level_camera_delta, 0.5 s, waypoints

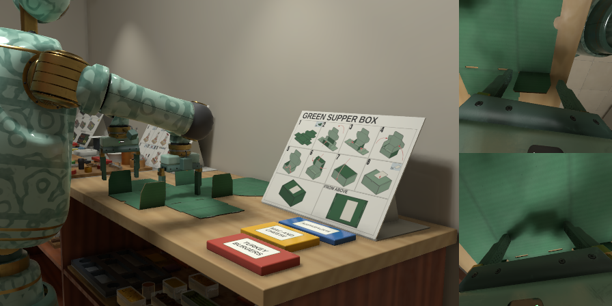R -147 312 1410, 0 100 0, 81 0 59, 109. L -340 264 1458, 0 100 0, -89 0 -45, 90. Base. Camera 327, 0 13 99, 100 0 0

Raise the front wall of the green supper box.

R499509500500500501501 L501529501500499500500 B500500500
